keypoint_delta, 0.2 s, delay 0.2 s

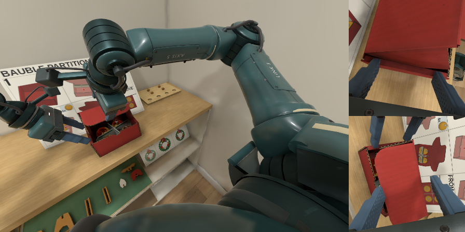R -211 195 284, -53 76 37, -50 -64 59, 69. L -319 303 277, 42 84 35, 64 0 -77, 78. Base. Camera 1209, 0 63 77, 100 0 0

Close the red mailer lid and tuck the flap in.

R483542520518508478511525488 L501507501501501495495502502 B500500500
